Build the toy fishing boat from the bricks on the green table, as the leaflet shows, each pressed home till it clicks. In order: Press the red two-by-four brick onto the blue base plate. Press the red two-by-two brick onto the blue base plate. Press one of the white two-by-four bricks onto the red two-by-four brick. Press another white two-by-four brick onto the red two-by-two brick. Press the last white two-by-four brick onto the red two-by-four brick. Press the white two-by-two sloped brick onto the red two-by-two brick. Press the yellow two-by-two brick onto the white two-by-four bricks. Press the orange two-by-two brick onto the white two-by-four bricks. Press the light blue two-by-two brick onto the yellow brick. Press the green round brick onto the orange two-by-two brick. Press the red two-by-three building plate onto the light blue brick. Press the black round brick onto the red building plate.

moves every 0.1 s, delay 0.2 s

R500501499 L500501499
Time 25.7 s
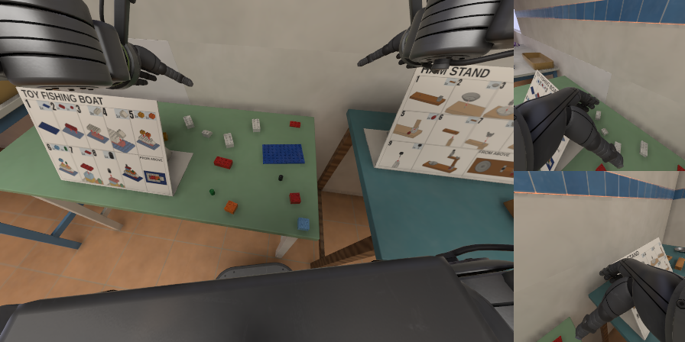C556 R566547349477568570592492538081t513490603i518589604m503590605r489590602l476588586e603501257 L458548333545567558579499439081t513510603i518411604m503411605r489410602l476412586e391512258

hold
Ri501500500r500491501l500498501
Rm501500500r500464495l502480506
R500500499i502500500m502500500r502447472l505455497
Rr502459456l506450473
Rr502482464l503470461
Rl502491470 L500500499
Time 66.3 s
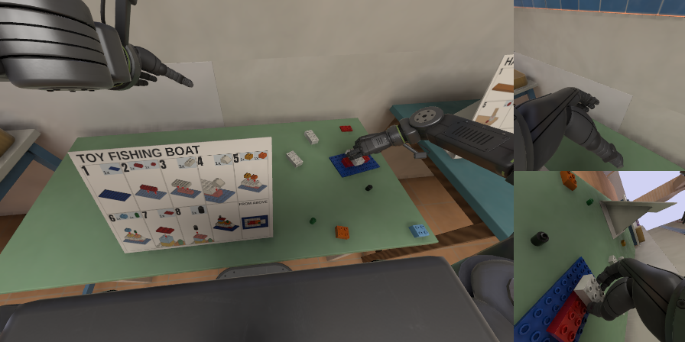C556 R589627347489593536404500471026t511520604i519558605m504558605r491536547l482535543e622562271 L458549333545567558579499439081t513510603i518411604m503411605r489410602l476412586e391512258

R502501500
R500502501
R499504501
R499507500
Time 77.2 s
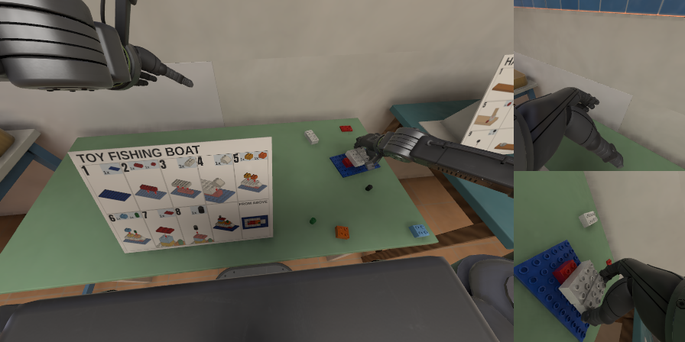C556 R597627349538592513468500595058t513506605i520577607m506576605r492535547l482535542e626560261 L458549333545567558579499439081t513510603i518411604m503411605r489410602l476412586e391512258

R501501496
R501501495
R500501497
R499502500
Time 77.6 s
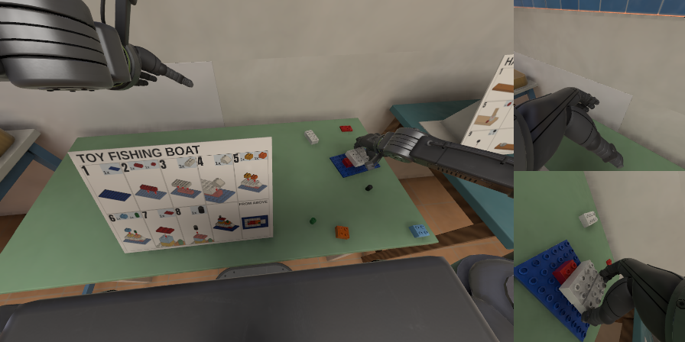C556 R597627349538592513468500595058t513506605i520577607m506576605r492535547l482535542e626560261 L458549333545567558579499439081t513510603i518411604m503411605r489410602l476412586e391512258

R499503501
R499504501
R500507500t503532494i499491500m499479496r499501499
R500509500
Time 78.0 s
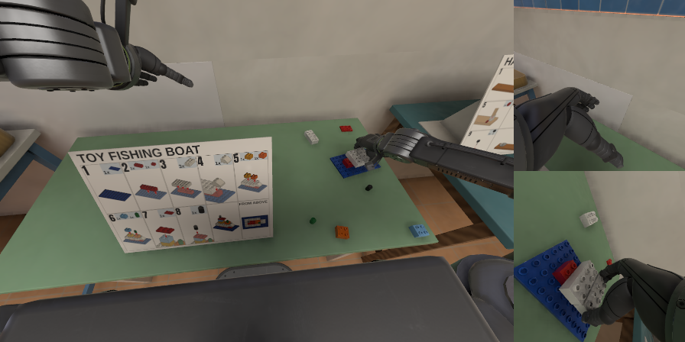C556 R597627348538592513468500595058t512506605i520577607m506576605r492535547l482535542e626560261 L458549333545567558579499439081t513510603i518411604m503411605r489410602l476412586e391512259

R501511500
R501511500
R501509500
R502509500
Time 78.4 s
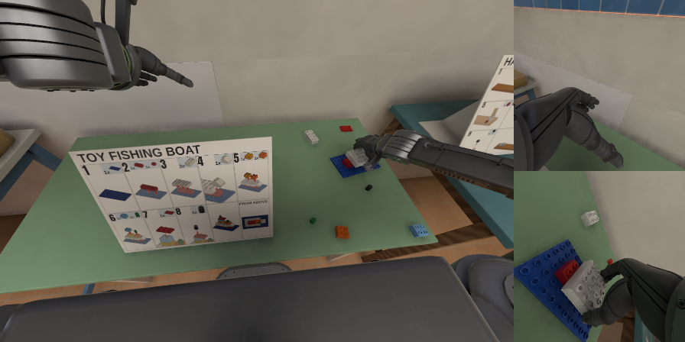C556 R597629349538592513468499595058t511505605i519576607m505575605r491536547l482535542e626561262 L458549333545567559579499439081t513510603i518411604m503411605r489410602l476412586e391512259

R503509501
R503508501
R502505500t504533494i500491501m500482497
R501503500
R501503500
R501503500
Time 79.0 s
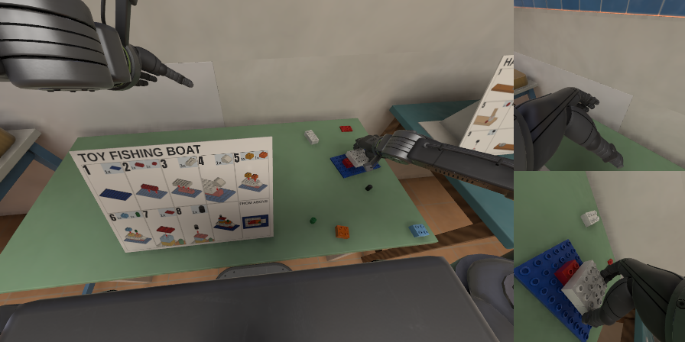C556 R598628349538592513468500595058t511505605i519576607m504575605r491536547l482535542e626561262 L458549333545567559579499439081t513510603i518411604m503411605r489410602l476412586e391512259

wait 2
R501501500t501517499i500495501m500490499
R500499499t499500500i500499500m500499500
R500498500t500499500i500501500m500501500
R500498499t500499500i500501500m500501500
R500497499t500499500i500502500m500502500
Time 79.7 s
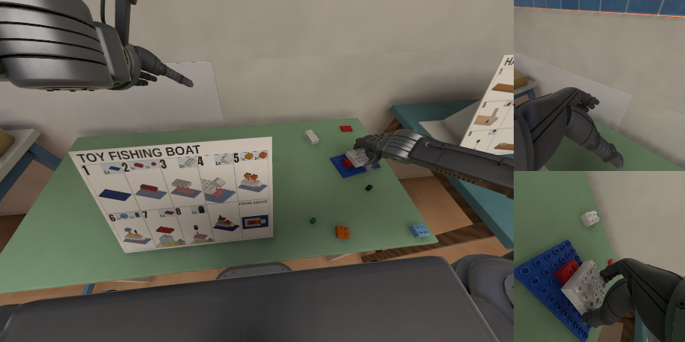C556 R597628349538592513468500595060t512504605i519577607m505576605r491536547l482535542e626561262 L458549333545567558579499439081t513510603i518411604m503411605r489410602l476412586e391512259

R499496499t500498500i500503500m500502500
R497486502t500490499i500506499m500508500r500499503l500498502
R491476506t501489499i500507498m500509500l500498504
R478472517i500506498r500498506e495495520
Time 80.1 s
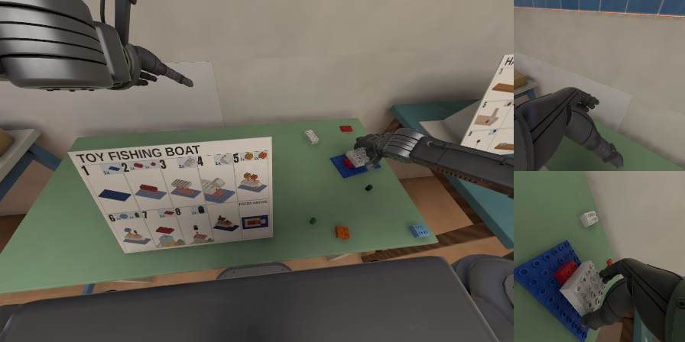C556 R597627348538592513468500595065t511502604i519580607m505578605r491536547l482535542e626560261 L458549333545567558579499439081t513510603i518411604m503411605r489410602l476412586e391512258

R463476528i501505499m501503500r500500503l501500505
R453483538500499499500r500500503
R448490542
R445496543i500501500r500500502
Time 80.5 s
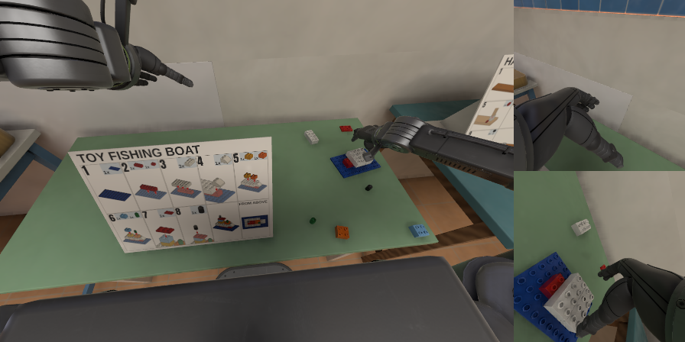C556 R592620353537592513468500595081t512491603i519586605m505587605r491534552l482533547e624560266 L458549333545567559579499439081t513510603i518411604m503411605r489410602l476412586e391512259

R444500543501499499500t500501500i500499500l500500501
R444506543501499499500e458506555
R446511542r500499501e455505552
R454515536501499499500
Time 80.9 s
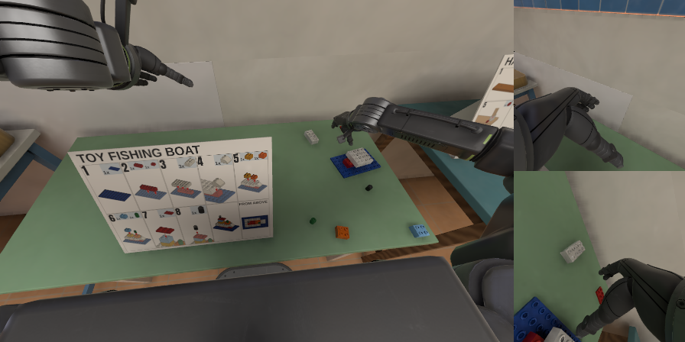C556 R573618368538591513467501594081t512491604i520587605m506587605r491535554l482533550e612561288 L458549333545567559579499439081t513510603i518411604m503411605r489410602l476412586e391512258

R465516527
R478512516
hold
hold
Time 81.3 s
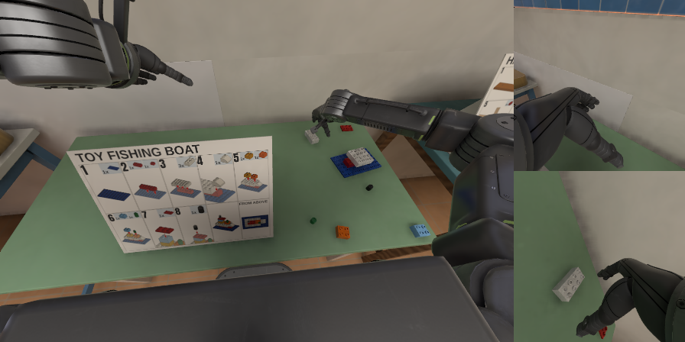C556 R561620378539591513467501594081t512492603i520584606m506587605r491534555l482533550e602562298 L458548333545567558579499439081t513510603i518411604m503411605r489410602l476412586e391512258

hold
hold
R500507500t500504501i500501499m500497500
R500515500t500507501i500502499m500498500
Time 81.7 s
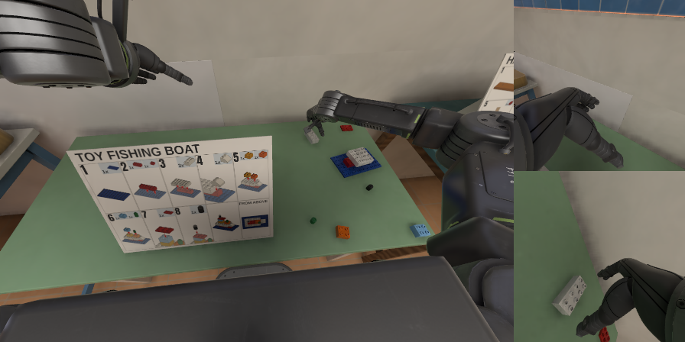C556 R558622380539591514466500594081t512492603i520584606m506587605r491534555l482533550e599563300 L458548333545567558579499439081t513510603i518411604m503411605r489410602l476412586e391512258

R500524500t500514502i500499500m500495500r500500499l500500499
R500530500t500501500i500501499m500498500r500500501l501500500
R500527499t500496500i500502499r500500501
R500520499
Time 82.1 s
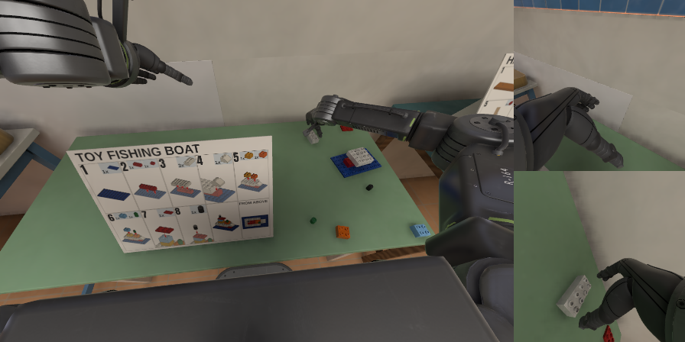C556 R558627380539591514466500594068t512501605i519580607m505584605r491534555l482533550e599564300 L458548333545567558579499439081t513510603i518411604m503411605r489410602l476412586e391512258

Ri501504498
Ri501504498
hold
hold
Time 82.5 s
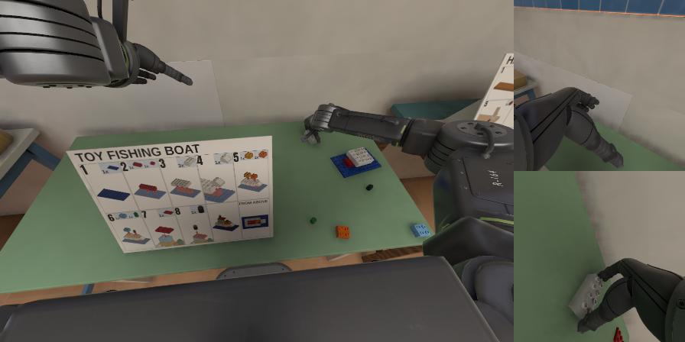C556 R558633380539591514466500594074t512495605i520580607m505583605r491534556l483533550e598568301 L458548333545567558579499439081t513510603i518411604m503411605r489410602l476412586e391512258

hold
R501502499500498500500t500504500i500503498m500495500
R501503499500496500500i500503498
Ri500503498m500495500
Rt500503499i500503498m500495500
Rt500503500i500503498m500495500
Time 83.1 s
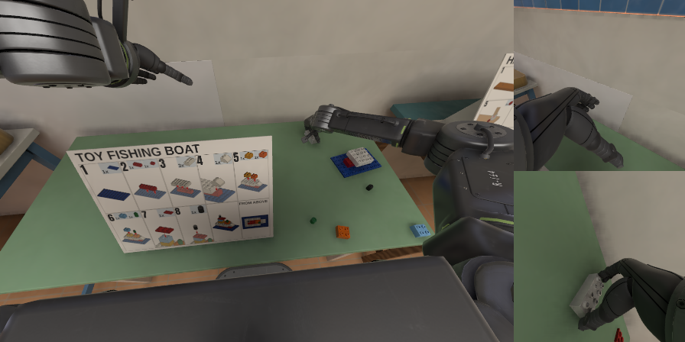C556 R558633380539591515464500593068t512499605i520580607m505579605r491534556l483533550e598568300 L458548333545567558579499439081t513510603i518411604m503411605r489410602l476412586e391512258

Rt500504500i500504498m500495500
Rt500499500i500507498m500495500
Rt500506501i500504499m500498500
Rt501520500i500497501m500492499r500500498l500500498
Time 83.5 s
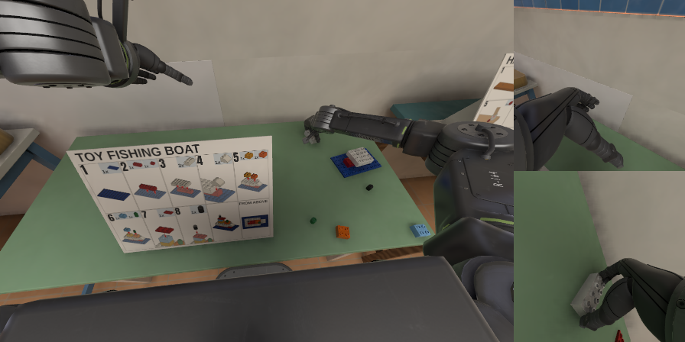C556 R558634380539591515463500593064t512501604i519580607m505574605r491534556l483533550e598568300 L458548333545567558579499439081t513510603i518411604m503411605r489410602l476412586e391512258

Rt502532497i500489502m500487498
Rt502532496i500488502m500483497r500500497l500500498
R501498499t501531495m499481496l500500498
R504487494r500500498
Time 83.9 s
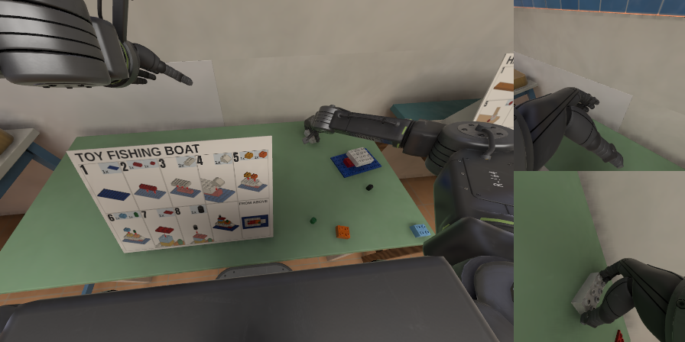C556 R558634380539591515463500593060t513504605i519579607m505575605r491534554l482533549e598568300 L458548333545567558579499439081t513510603i518411604m503411605r489410602l476412586e391512258

R509475487r500500498l501500498
R518468472501501500500r500500498
R528469457500503500500e538481466
R535476446r500500498l500500498e543482456
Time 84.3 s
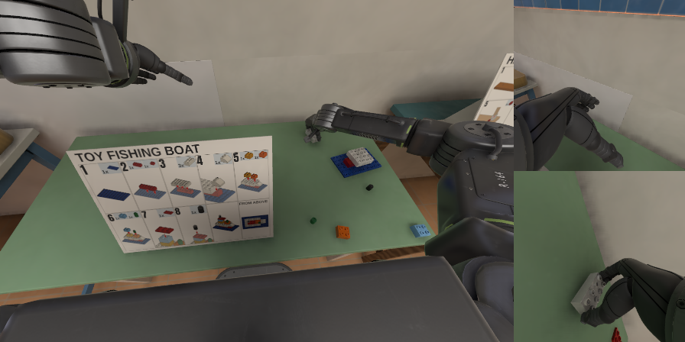C556 R560629378539591515463500593059t513505605i519578607m505575605r492534551l482533546e602565297 L458548333545567558579499439081t513510603i518411604m503411605r489410602l476412586e391512258

R539484440500503500500
R540490437500503500500
R540494437499504500500r500501498l500501499
R535496444
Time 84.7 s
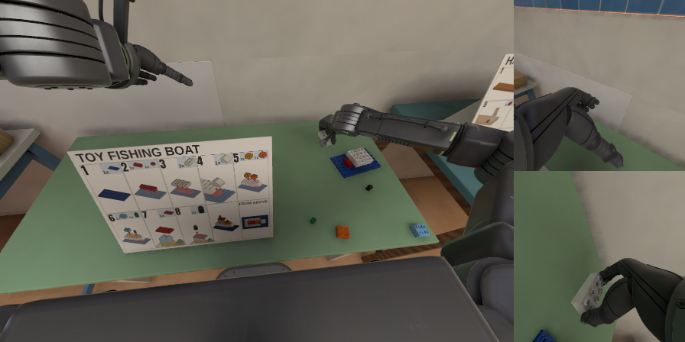C556 R568622365539591515465499594059t513505605i519578607m505575605r492533549l482533544e613562287 L458548333545567558579499439081t513510603i518411604m503411605r489410602l476412586e391512258

R528497455499503500500
R517498471
hold
hold
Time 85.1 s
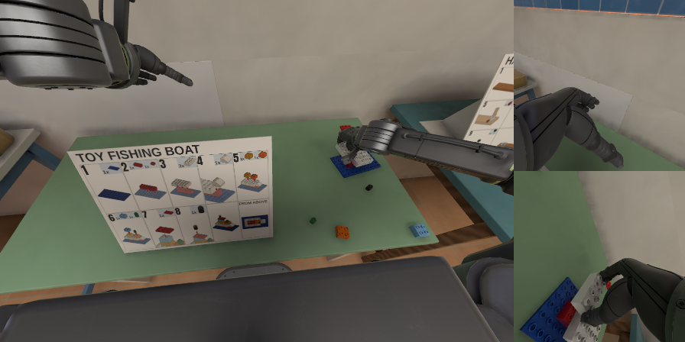C556 R581620346539591514469499595059t513505605i519578607m505575605r492534548l482534543e624560267 L458548333545567558579499439081t513510603i518411604m503411605r489410602l476412586e391512258

R501501498
hold
hold
R503501498498497503500
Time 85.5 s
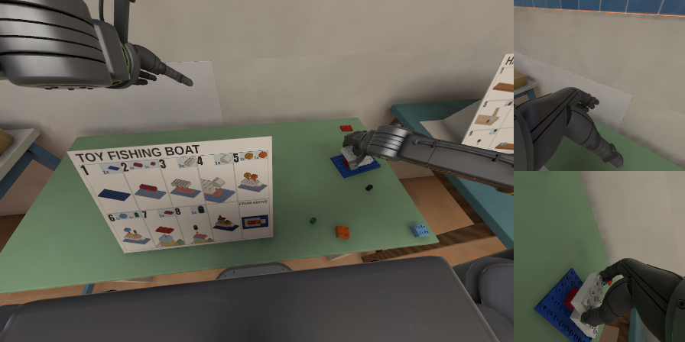C556 R582620344540591513469500595059t513505605i519578607m505575605r492534548l482534543e624560265 L458548333545567558579499439081t513510603i518411604m503411605r489410602l476412586e391512258

R505503498497494505500
R505511498
R503518498
R502519499
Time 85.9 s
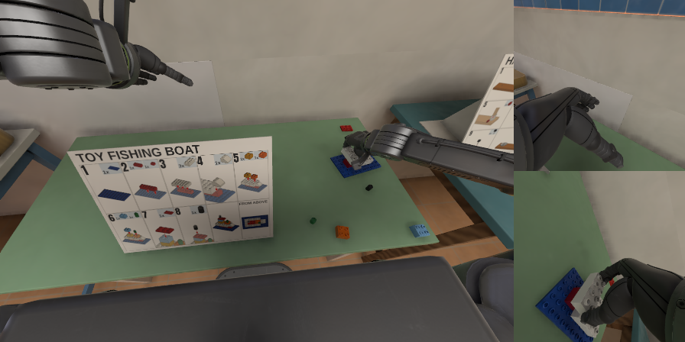C556 R583620344536592512466501594059t513505605i519578607m505575605r492534548l482534543e625559264 L458548333545567558579499439081t513510603i518411604m503411605r489410602l476412586e391512258

R502514500t500531495i499492501m500481497r500501499l500501499
R502508500
R501505499
hold
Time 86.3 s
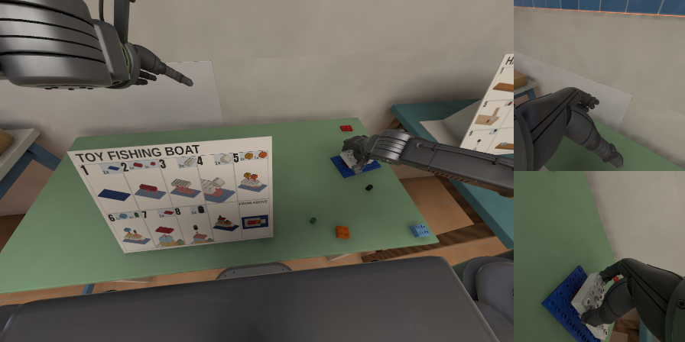C556 R584626344535593512464501593060t512505605i519578607m505575605r492535547l482535543e625560264 L458548333545567558579499439081t513510603i518411604m503411605r489410602l476412586e391512258

R500503499
R500503501
R499502502
R500502500
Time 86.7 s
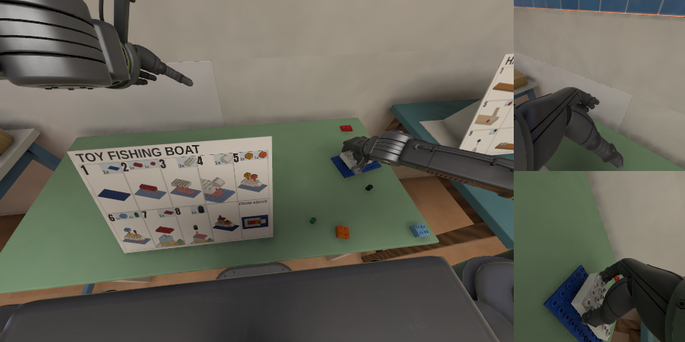C556 R584626344535593512464501593060t512505605i519578607m505575605r492535547l482535542e625560264 L458548333545567558579499439081t513510603i518411604m503411605r489410602l476412586e391512258

R501501498
R501501496
R501501495
R501501498
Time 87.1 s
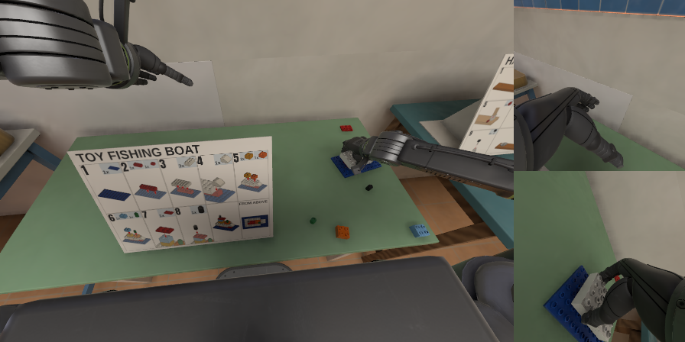C556 R584627344535593512464501593059t511505605i519578607m505575605r492535547l482535542e625560264 L458548333545567558579499439081t513510603i518411604m503411605r489410602l476412586e391512258

R500502501
R500503502500500501500
R500504501499500503500
R502506500498500505500
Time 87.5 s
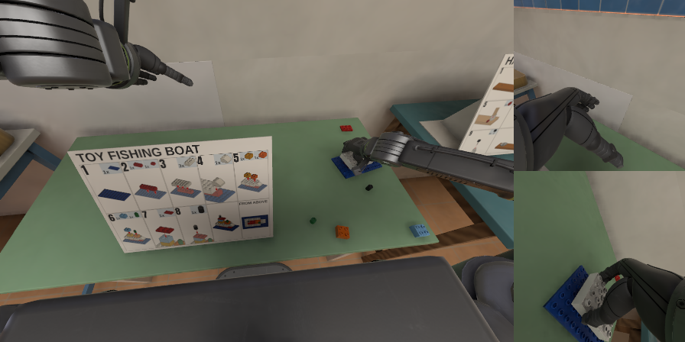C556 R584627344535593512464501593059t511504605i519578607m505575605r492535547l482535542e625560264 L458548333545567558579499439081t513510603i518411604m503411605r489410602l476412586e391512258

R503508501498500506500
R503508501499500505500t504532495r499501500
R503508500
hold
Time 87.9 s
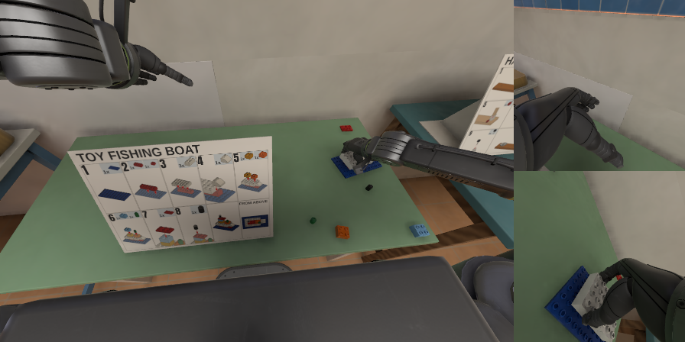C556 R584628344530595511464501593059t511504605i519577608m505574605r492535547l482535542e625561264 L458548333545567559579499439081t513510603i518411604m503411605r489410602l476412586e391512259

hold
R501505500500500498500
R500503500500500496500
R500502500500500496500
hold
